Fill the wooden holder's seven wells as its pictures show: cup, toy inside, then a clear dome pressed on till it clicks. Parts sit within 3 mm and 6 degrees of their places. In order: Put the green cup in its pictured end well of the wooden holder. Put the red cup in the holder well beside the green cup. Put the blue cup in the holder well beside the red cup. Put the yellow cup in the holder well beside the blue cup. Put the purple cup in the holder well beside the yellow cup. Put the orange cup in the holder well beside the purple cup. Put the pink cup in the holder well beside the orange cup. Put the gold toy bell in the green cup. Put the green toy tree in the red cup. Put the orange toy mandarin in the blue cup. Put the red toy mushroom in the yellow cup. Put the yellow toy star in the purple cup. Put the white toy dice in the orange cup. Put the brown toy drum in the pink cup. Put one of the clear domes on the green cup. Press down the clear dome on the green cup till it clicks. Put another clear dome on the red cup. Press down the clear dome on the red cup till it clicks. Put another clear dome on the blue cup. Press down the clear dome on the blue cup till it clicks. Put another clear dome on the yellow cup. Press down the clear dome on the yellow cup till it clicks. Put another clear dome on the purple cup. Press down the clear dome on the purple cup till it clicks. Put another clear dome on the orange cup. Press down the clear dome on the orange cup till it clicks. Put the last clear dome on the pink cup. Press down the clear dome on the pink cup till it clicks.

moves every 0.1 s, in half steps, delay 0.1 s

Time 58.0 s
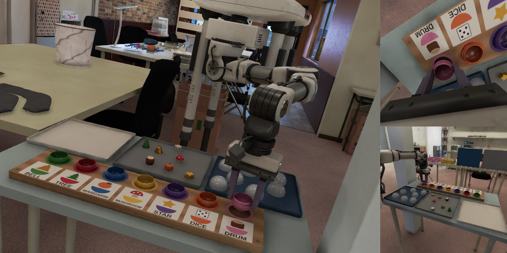C519 R546593403501600501411500546047e592529482

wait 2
R500508500
R500518500
R500524500
R500522500
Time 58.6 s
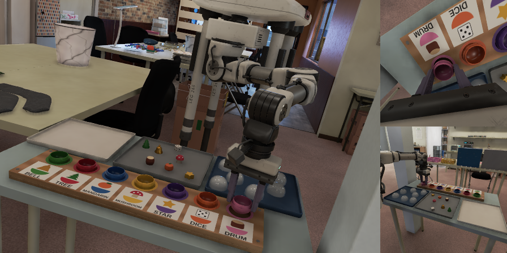C519 R546596403501600501411500546047e592531482

R500516500
R500510500
hold
hold
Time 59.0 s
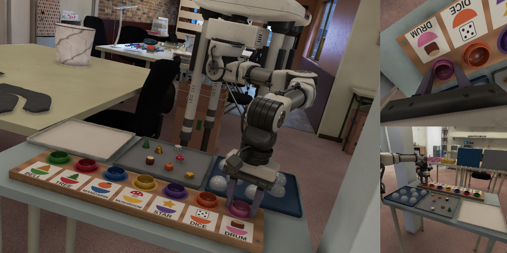C519 R546599403500600501411500546047e592533482

hold
R500500500500500500509
hold
hold
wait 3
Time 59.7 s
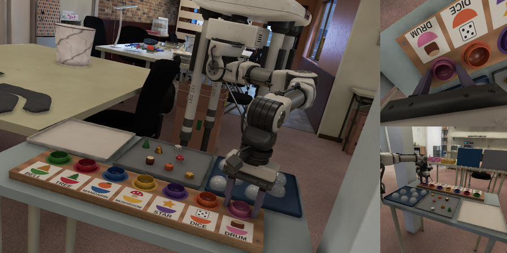C519 R546599403500600501411500546056e592533482

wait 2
R500484500
R497470505500500500463
R478460528e511470512
R458460553
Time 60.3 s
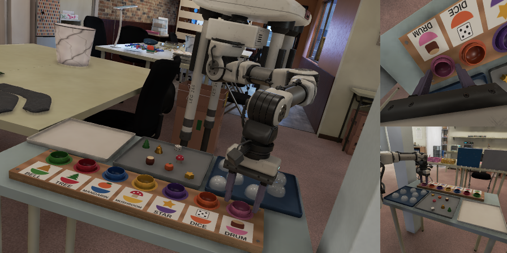C519 R545594404501600501411500546056e592531482

R447470573
R440486583
R435496586e516484516
R432498587e511482512
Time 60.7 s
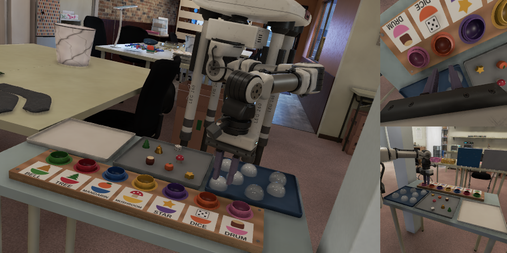C519 R534589421501600500411501546019e596526486

R435500586e504490505
R435500586e499490502
R435502586e492488497
R435502586
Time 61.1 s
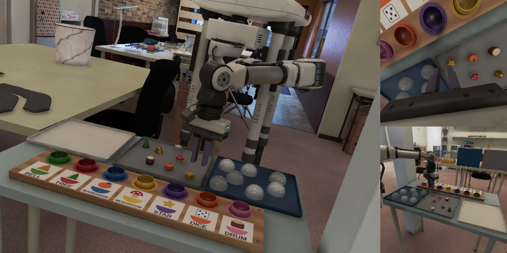C519 R520589440501600500411501546019e597523487

R435500586
R433500585
R433502585e470490479
R437504583e464486478
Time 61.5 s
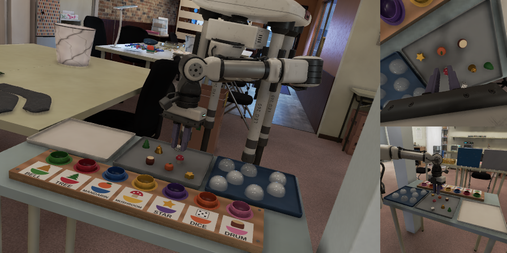C519 R506589459501600500411500546019e594521485

R445506576e464492478
R454510563e466498479
R469510542
R481510523
